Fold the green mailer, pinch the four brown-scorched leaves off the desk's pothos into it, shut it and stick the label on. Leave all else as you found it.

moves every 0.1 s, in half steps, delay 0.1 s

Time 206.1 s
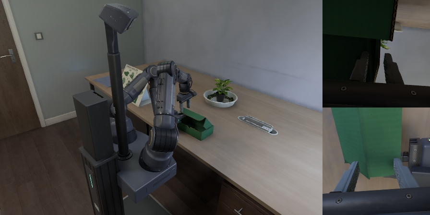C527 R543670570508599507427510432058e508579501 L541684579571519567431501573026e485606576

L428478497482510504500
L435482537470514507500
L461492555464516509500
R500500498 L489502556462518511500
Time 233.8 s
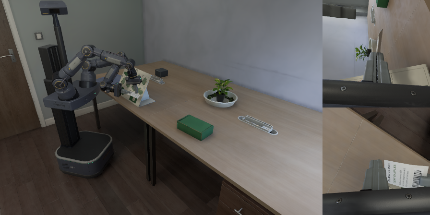C527 R453663627515599503404514526000e369584636 L437674645595517475484599505000e412619715

hold
hold
L500498500
hold
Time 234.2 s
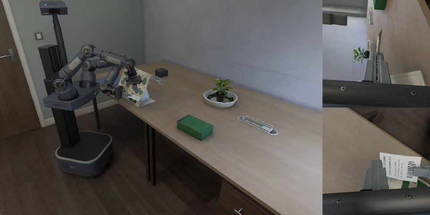C527 R453663627515599503404514526000e369584636 L438676643595517474484599505000e412620714

B500499500
B501496502
B503492505
B505488507
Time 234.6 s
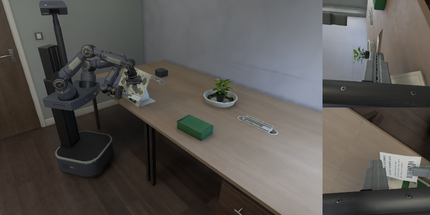C527 R453663627515599503404514525000e369584635 L439676643595517474483599504000e412620713

B506484509
B507480511
B509476513
B510472516
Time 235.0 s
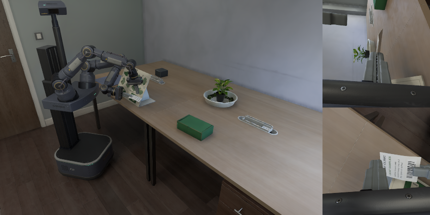C527 R455663624515599503404514523000e371584630 L440677640596517477483598504000e412620709

B512468518
B513464520
B514461521
B516457524
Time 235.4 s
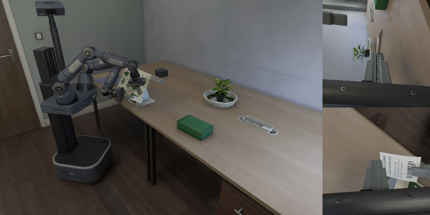C527 R460663617515599504403514518000e376584619 L444676632597517482483598503000e412620701

B517455525
B519451528
B520449529
B521445531
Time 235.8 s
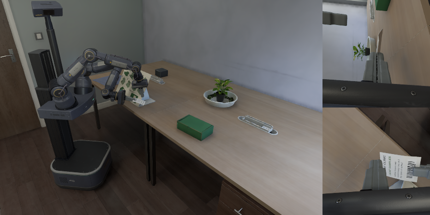C527 R467663608515599505402514510000e383584604 L450676622598517490483598502000e413620688

B522442532
B523440533
B524438535
B524438535
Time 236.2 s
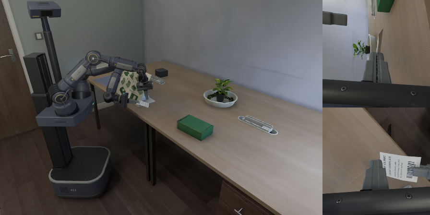C527 R477663598514599507401514501000e394584585 L459676610599517499483599500000e415620672

B525435536
B526432538
B526434537
B527432538
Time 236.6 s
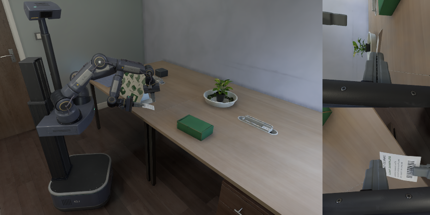C527 R490663587513599508402514490000e408584566 L470676597598517510483598498000e420620654

B527431538
B526431539
B527430540
B527430539
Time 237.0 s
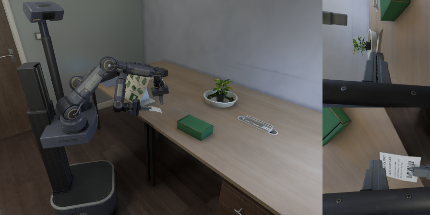C527 R504663578512599510403514478000e426584547 L483676586596517522483598496000e427620636

B527431538
B527431539
B527431539
B527432538
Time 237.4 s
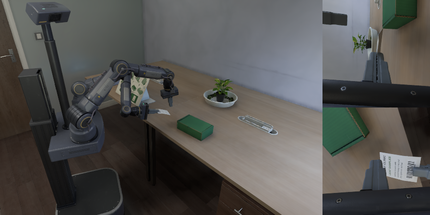C527 R520663570511599511407514467000e446584530 L498676575593517533484598494000e436620619

B526434537
B526434537
B524436536
B523439534
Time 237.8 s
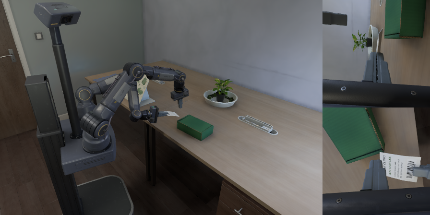C527 R536663565509599512411514456000e467584516 L514676567588517543484598492000e447620603

B523440534
B522442532
B521446530
B520448529
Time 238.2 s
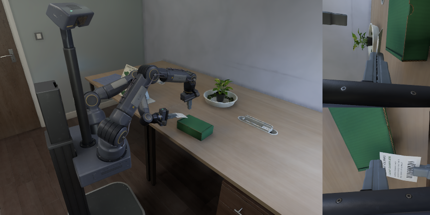C527 R550663561508599513416514447000e486584506 L528677561584517552485598491000e458620590

B519450528
B518453526
B516457524
B515461522
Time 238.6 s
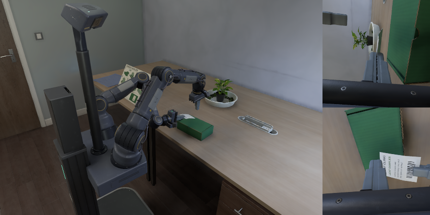C527 R563663559507599514421514440000e504584499 L541676558579517559486598490000e469620581

B514464521
B512467518
B510471516
B509475514
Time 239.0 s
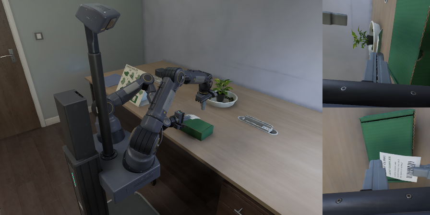C527 R572663559506599514425514436000e517584495 L550677556575517564487598489000e477620574

B508479512
B506483509
B504488507
B503492505
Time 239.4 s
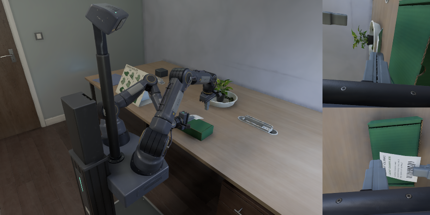C527 R578663559505599515427514433000e525584492 L556677555572517567487598488000e482620570

B502495503
hold
hold
hold
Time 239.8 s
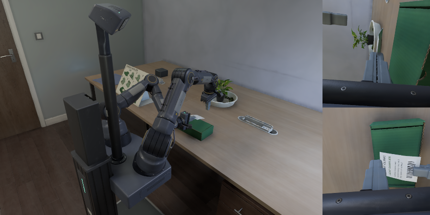C527 R579663559505599515428514432000e527584492 L557676555572517567487598488000e483620570

R482534514 L502536496500498500500
R467572527500498500500 L506570494
R459590533 L504568494500498500500
R463584529 L500544496
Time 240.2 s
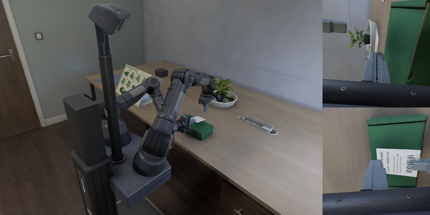C527 R575671562505599515428514432000e526587495 L558684554571517568487598488000e486626568

R476582518 L498520498
R490580506 L498506498
R498560500
R500538498e502524514
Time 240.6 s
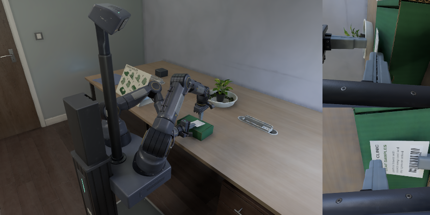C527 R570689566505599514429514431000e526595501 L558690554571517569487598488000e488631567

R500524498
R500526498
R500528498
hold
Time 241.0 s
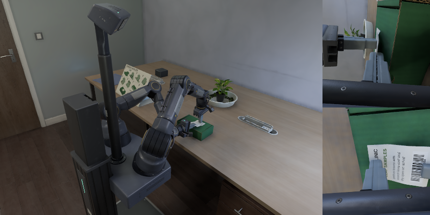C527 R570693566506599515429515432000e526597503 L558690554571517569487598488000e488631567

hold
L500500500
hold
hold
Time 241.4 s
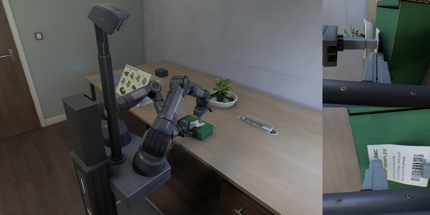C527 R570693566506599515429514432000e526598503 L558690554571517569487598488000e488631567

hold
L500498500500500500510
L500498500500500500508
hold
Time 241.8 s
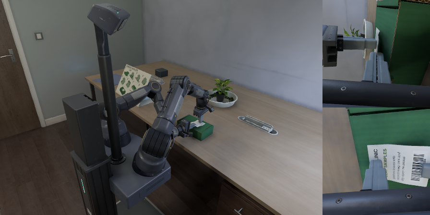C527 R570693566506599515429515432000e526598503 L558690554571517569487598488000e488631567

hold
L494500496500500500504
L469490471
R498524496 L437478447500504500540
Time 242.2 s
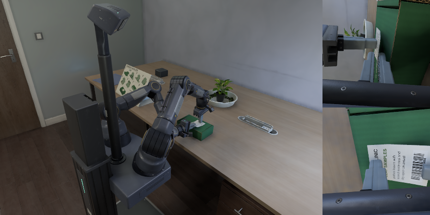C527 R570693566506599515429514432000e526598503 L557690554571517569488599488006e488631567

R498510496 L423462449500514500540
R494494492 L421454467500524500535
R474486474 L418448476500530500500
R457484457 L422446479500530498500
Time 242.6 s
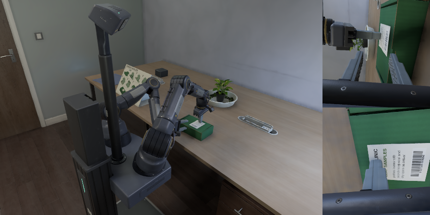C527 R570693566505599514428514432000e526597503 L543684545577518561486598489043e485625569

R467498467 L450464485502518498500
R486522488 L482488496502506500500
R500532498
R500526498
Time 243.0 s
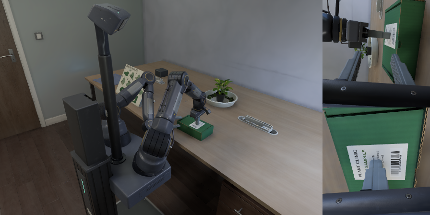C527 R564694560506599515429514432000e523591500 L533676542585517549485599492050e478617573

R500528496
hold
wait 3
R500526496
R500510496
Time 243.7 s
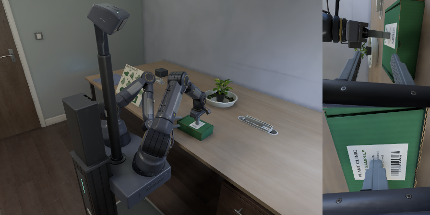C527 R564694560506599515429515432000e523591500 L532677542585517549485599492050e478617573

R496492494
R476482476
R459482461e472458479
R467500469
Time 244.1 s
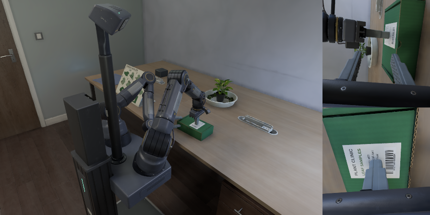C527 R562692558505599514428514431000e522588498 L533677542585517549485598491050e478617573

R488522488
R500530498
R500526498
R498526496
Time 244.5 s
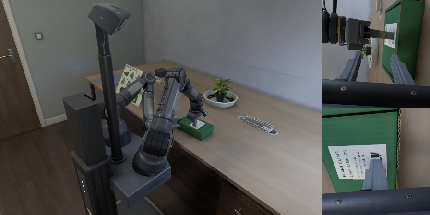C527 R559694555506599515429515432000e520586497 L533676542585517549485599492050e478617573

L500500500
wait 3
R498524496
R498508496
R498486496
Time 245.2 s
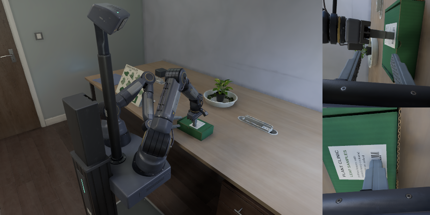C527 R559694555506599515429515432000e519586498 L532677542585517549485599492050e478617573

R504454496
R510426498502498500540
R512420498500498500540e492472476
R514422498500500500540e492476480
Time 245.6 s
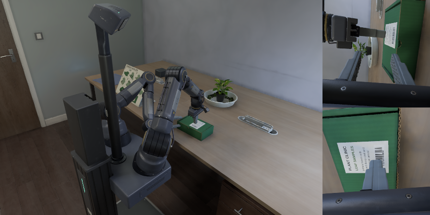C527 R560685555505599515429514431000e519582494 L533676542585517549485599492050e478617573

R516420498500500500540e496478478
R518428498500500500540e500484482
R510454498500500500529
hold
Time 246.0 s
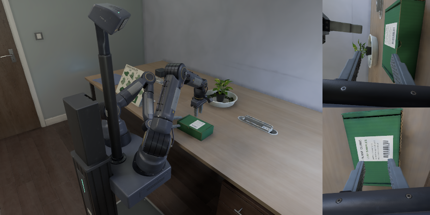C527 R563669555505599515429514431045e518577489 L533676542585517549485599492050e478617573

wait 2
R500500498
hold
R500500498 L498502498
hold
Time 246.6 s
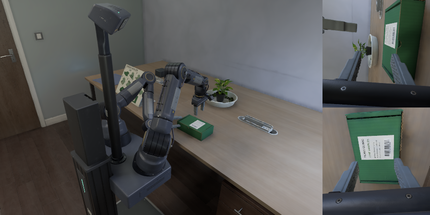C527 R564667554505599515429514431060e518577489 L533676542585517549485599492050e478617573

hold
hold
hold
hold
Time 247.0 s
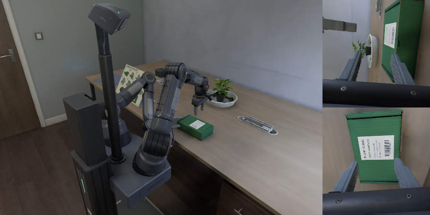C527 R564667554505599515429514431060e518577489 L533677542585517549485599492050e478617573

hold
hold
hold
hold
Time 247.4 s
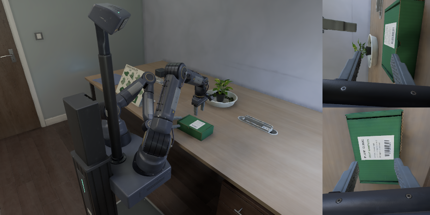C527 R564667554505599515429514431060e518577489 L533677542585517549485599492050e478617573

done
